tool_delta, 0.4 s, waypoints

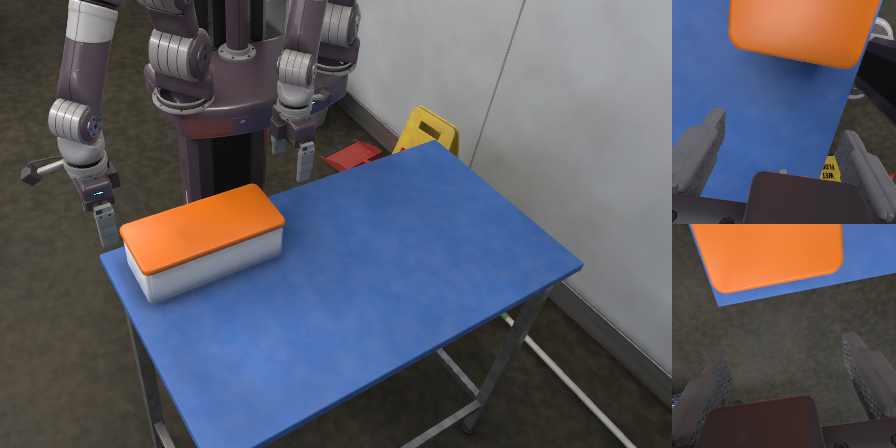R -351 813 812, 0 100 1, 55 1 -83, 94. L -11 810 1033, 0 100 0, -55 0 83, 94. Base. Camera 1016, 7 69 72, 99 -11 0

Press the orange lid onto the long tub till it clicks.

done
